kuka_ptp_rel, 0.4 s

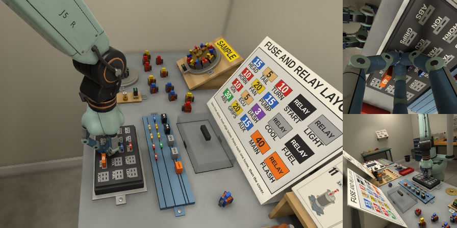R joints -34 19 122 -3 35 41, 302 226 51, -7 1 -100, 99 -9 -7, 0, tips 0 -9 144, 4 4 143, -5 4 143. Torso joints 270. Base. Camera 311 -172 520, 29 69 -66, 95 -31 9

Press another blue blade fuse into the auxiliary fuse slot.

PTP_REL {A1 -0.09, A2 -1.23, A3 0.08, A4 0.09, A5 1.09, A6 -0.03}
SET_thumb({thumb_x 0.0, thumb_y -34.8, thumb_z 26.3})
SET_index({index_x 36.5, index_y 23.0, index_z 41.9})
SET_middle({middle_x -38.0, middle_y 22.9, middle_z 42.7})
